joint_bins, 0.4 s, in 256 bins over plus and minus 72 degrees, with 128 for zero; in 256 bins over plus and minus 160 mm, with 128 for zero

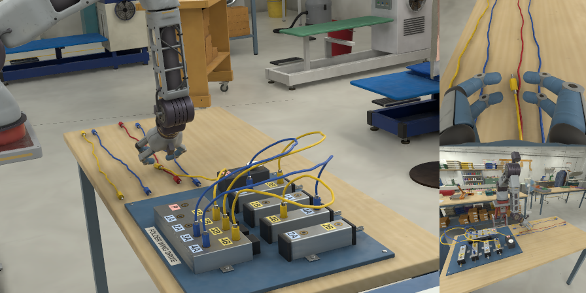R joints -1 62 116 86 47 -87, 613 194 35, -4 73 -68, 100 6 0, 32, tips 18 -24 131, 18 24 131, -18 24 130, -18 -25 130. Torso joints 567. Base. Camera 151 -1615 661, 32 89 -31, 93 -36 -7

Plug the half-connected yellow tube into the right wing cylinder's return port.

125 128 122 112 124 138 41 128 132 128 128 122 128 128 123 128 128 133 128 128 128 128 128
